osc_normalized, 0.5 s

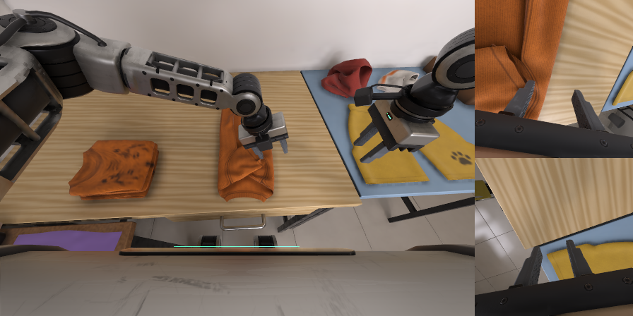R 328 -307 917, 0 0 -100, 100 -8 0, 40. L 369 -102 850, 0 -42 -91, 1 -91 42, 61. Base. Head 0 58. Camera 109 0 1232, 53 0 -85, 0 -100 0

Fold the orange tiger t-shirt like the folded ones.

[0.000, 0.000, 0.000, 0.000, 0.000, 0.000, 0.27, -0.050, 0.052, 0.186, 0.000, 0.000, 0.000, -0.11, 0.000, 0.000, 0.000, 0.000, 0.000]
